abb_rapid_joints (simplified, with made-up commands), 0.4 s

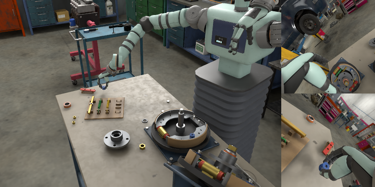R joints 42 74 -73 75 55 -52 106, 468 -566 43, 0 -1 -100, 63 -77 1, 15, tips 13 27 105, 20 54 105, 6 54 105. L joints 101 86 -60 108 126 -107 81, 444 278 528, 0 1 -100, -100 0 0, 81, tips 13 10 103, 18 -89 104, 3 -90 105. Torso joints 364. Base. Camera 1151 668 814, -53 -68 -51, -77 63 -3
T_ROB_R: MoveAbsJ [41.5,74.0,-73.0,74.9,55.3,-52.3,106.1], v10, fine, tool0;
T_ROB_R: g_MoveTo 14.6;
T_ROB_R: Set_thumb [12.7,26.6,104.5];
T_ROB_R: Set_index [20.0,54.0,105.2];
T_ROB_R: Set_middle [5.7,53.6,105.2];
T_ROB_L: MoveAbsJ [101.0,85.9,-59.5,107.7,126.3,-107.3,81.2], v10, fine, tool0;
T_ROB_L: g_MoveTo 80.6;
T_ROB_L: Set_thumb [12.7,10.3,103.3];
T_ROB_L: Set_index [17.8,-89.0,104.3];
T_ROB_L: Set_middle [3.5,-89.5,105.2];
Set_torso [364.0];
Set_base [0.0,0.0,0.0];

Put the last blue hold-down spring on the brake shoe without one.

T_ROB_R: MoveAbsJ [43.5,78.6,-73.3,95.8,52.1,-62.5,114.8], v300, fine, tool0;
T_ROB_R: g_MoveTo 0.5;
T_ROB_R: Set_thumb [13.6,37.5,101.2];
T_ROB_R: Set_index [19.0,47.8,103.4];
T_ROB_R: Set_middle [5.5,48.1,103.3];
T_ROB_L: MoveAbsJ [100.8,85.9,-59.5,107.8,126.1,-107.2,81.1], v10, fine, tool0;
Set_base [0.0,-0.1,0.0];
